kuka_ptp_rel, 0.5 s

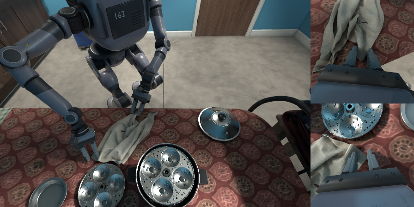R joints 77 73 -122 89 -145 26 80, 462 -518 519, 54 -17 -82, -32 -95 -1, 32. L joints 35 -10 -68 63 40 -40 165, 407 -217 518, 22 -71 -67, -96 -29 0, 33. Torso joints 142. Camera 873 -477 1211, -48 42 -77, 69 73 -3

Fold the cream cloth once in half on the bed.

R: PTP_REL {A1 -0.21, A2 0.06, A3 0.23, A4 0.11, A5 -0.55, A6 0.13, A7 0.42}
R: GRIP(10.8)
L: PTP_REL {A1 0.01, A2 -0.12, A3 -0.09, A4 -0.06, A5 -0.26, A6 0.04, A7 0.22}
L: GRIP(20.6)
